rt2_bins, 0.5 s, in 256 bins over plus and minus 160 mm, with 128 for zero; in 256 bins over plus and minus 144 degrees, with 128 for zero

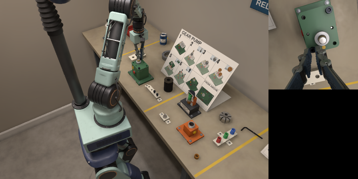R 349 397 981, 0 0 -100, -99 -13 0, 12. Base. Camera -48 -648 1805, 22 67 -71, 93 -37 -6

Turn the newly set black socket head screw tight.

0 132 126 128 128 128 83 255 128 128 128
